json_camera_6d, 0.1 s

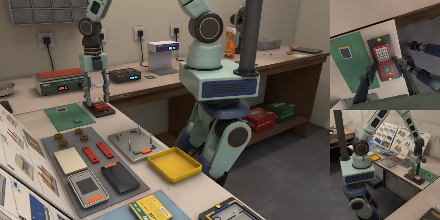R -273 -45 1089, 0 93 38, 83 -21 51, 59. Base. Camera 414, 0 -93 -38
{"arm": {"position": [-0.273, -0.045, 1.089], "rotation": [-0.551, -0.313, 0.773, 0.834, -0.207, 0.511], "gripper": 0.059}, "base": [0.000, 0.000, 0.000]}

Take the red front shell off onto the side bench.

{"arm": {"position": [-0.273, -0.045, 1.089], "rotation": [-0.551, -0.314, 0.773, 0.834, -0.207, 0.511], "gripper": 0.036}, "base": [0.000, 0.000, 0.000]}
